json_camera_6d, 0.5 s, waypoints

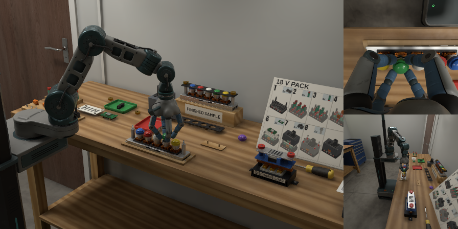R -21 81 1795, 1 92 40, -19 -39 90, 30, tips 0 -24 157, 24 0 157, 0 25 157, -25 0 157. Base. Camera 875, 0 -92 -40
{"arm": {"position": [-0.021, 0.081, 1.795], "rotation": [-0.983, 0.079, -0.168, -0.185, -0.391, 0.902], "gripper": 0.030, "thumb": [0.000, -0.024, 0.157], "index": [0.024, 0.000, 0.157], "middle": [0.000, 0.025, 0.157], "ring": [-0.025, 0.000, 0.157]}, "base": [0.000, 0.000, 0.000]}

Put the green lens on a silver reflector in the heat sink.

{"arm": {"position": [-0.022, 0.092, 1.800], "rotation": [-0.983, 0.079, -0.168, -0.185, -0.391, 0.902], "gripper": 0.015, "thumb": [0.000, -0.016, 0.154], "index": [0.011, 0.000, 0.151], "middle": [-0.001, 0.009, 0.150], "ring": [-0.011, 0.000, 0.151]}, "base": [0.000, 0.000, 0.000]}
